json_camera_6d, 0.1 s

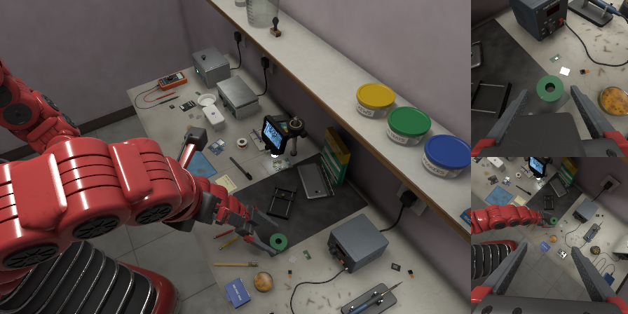R -33 93 562, 28 29 92, 88 30 -36, 80. L 114 246 999, 71 53 46, -17 76 -62, 76. Camera 975, -8 -64 -76
{"right": {"position": [-0.033, 0.093, 0.562], "rotation": [0.379, -0.910, 0.167, 0.881, 0.300, -0.365], "gripper": 0.080}, "left": {"position": [0.114, 0.246, 0.999], "rotation": [0.686, -0.364, -0.630, -0.166, 0.764, -0.623], "gripper": 0.076}}

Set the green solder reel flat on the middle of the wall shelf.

{"right": {"position": [-0.033, 0.093, 0.563], "rotation": [0.378, -0.911, 0.167, 0.882, 0.299, -0.364], "gripper": 0.080}, "left": {"position": [0.131, 0.260, 1.009], "rotation": [0.685, -0.366, -0.630, -0.168, 0.762, -0.625], "gripper": 0.076}}
